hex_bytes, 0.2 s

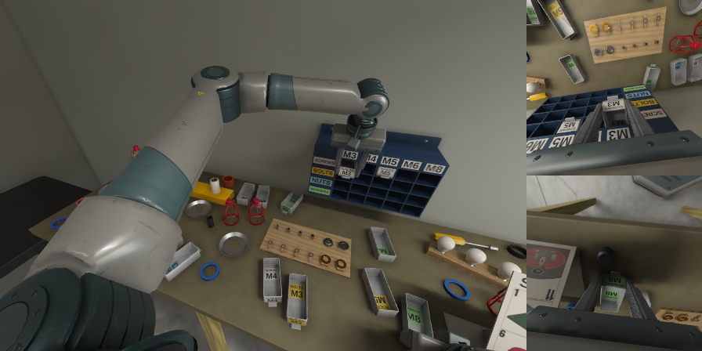R 368 609 186, 21 87 45, -91 0 41, 51. L 270 367 569, 12 94 31, -93 0 36, 51. Base. Head 38 34. Camera 630, 0 56 83, 100 0 0

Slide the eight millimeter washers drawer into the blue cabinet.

800800800800800800B007AB803827800800800B01800800800800800
